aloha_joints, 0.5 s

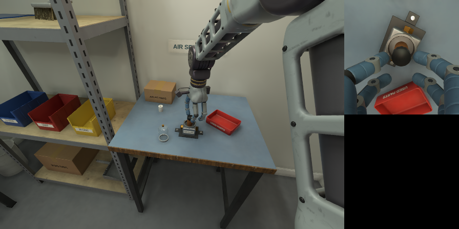R joints -20 31 96 0 53 -7, 853 193 96, 0 0 -100, 90 44 0, 33, tips 18 -25 147, 18 25 147, -18 24 146, -18 -24 146. Torso joints 320. Camera 325 204 505, 78 13 -61, 16 -99 0
[-0.341, 0.540, 1.682, 0.001, 0.917, -0.114, 0.26, 0.018, -0.025, 0.147, 0.018, 0.025, 0.147, -0.018, 0.024, 0.146, -0.018, -0.024, 0.146, 0.320]

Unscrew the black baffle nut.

[-0.356, 0.504, 1.744, 0.007, 0.891, 1.067, 0.26, 0.018, -0.025, 0.147, 0.018, 0.025, 0.147, -0.018, 0.024, 0.146, -0.018, -0.024, 0.146, 0.320]
